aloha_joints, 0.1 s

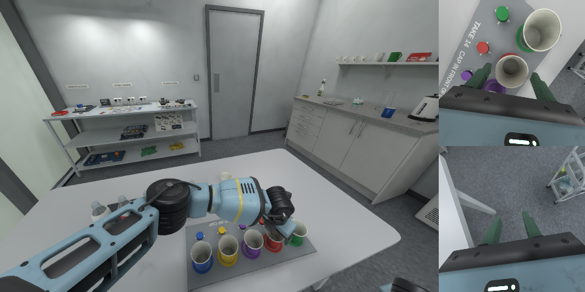R joints 62 66 -73 117 -149 95 125, 399 -440 58, 19 -54 -82, -94 -35 1, 44. L joints 96 -4 -97 63 -109 66 31, 542 -104 89, 20 -16 -97, -65 -76 -1, 84. Torso joints 456. Base. Camera 171 23 648, 84 22 -49, 25 -97 0
[1.676, -0.071, -1.693, 1.099, -1.896, 1.147, 0.543, 0.76, 1.074, 1.147, -1.269, 2.042, -2.603, 1.649, 2.180, 0.40, 0.456, 0.000, 0.000, 0.000]

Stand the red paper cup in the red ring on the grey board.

[1.753, 0.027, -1.665, 1.326, -1.882, 1.231, 0.651, 0.76, 1.074, 1.147, -1.269, 2.042, -2.603, 1.650, 2.180, 0.40, 0.456, 0.000, 0.000, 0.000]
